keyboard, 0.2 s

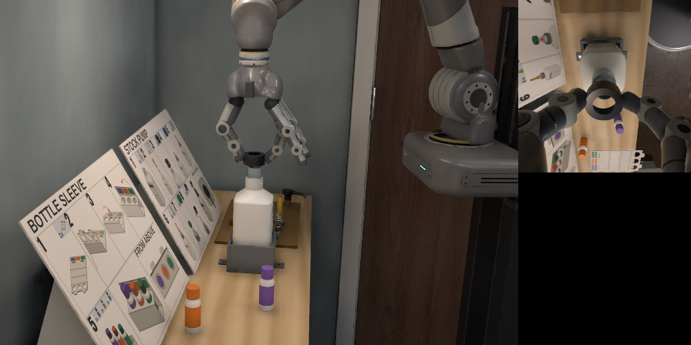R 2 328 1348, 3 100 0, 99 -3 -15, 36, tips 0 -31 175, 30 100 175, 0 28 177, -30 98 176. Camera 575, 1 27 96, 100 -3 0

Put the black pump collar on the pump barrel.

> d1 f4 x14
